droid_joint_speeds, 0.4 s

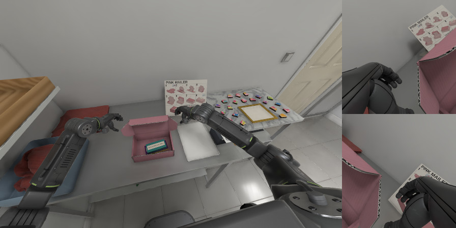R joints 32 43 -39 109 36 -54 37, 570 -158 1034, 20 25 -95, 95 20 25, 48, tips 12 9 105, 18 69 105, 3 70 105, -10 70 102, -24 72 92. L joints 28 35 -24 101 47 -58 12, 588 179 1034, 17 -27 -95, -92 30 -25, 51, tips 12 -8 105, 18 -71 105, 3 -71 105, -11 -71 102, -24 -74 92. Torso joints 849. Base. Camera 134 -17 1521, 69 -15 -71, -21 -98 0

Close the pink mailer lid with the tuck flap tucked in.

[0.22, -0.02, -0.21, -0.26, 0.49, 0.43, -0.87, 0.23, 0.000, -0.014, 0.000, 0.000, 0.015, 0.000, 0.000, 0.014, 0.000, 0.000, 0.014, 0.000, 0.000, 0.007, -0.001, 0.20, -0.04, -0.15, -0.29, 0.55, 0.22, -0.92, 0.20, 0.000, 0.016, 0.000, 0.000, -0.014, 0.000, 0.000, -0.014, 0.000, 0.000, -0.015, 0.000, 0.000, -0.014, -0.004, 0.000, 0.000, 0.000, 0.000]
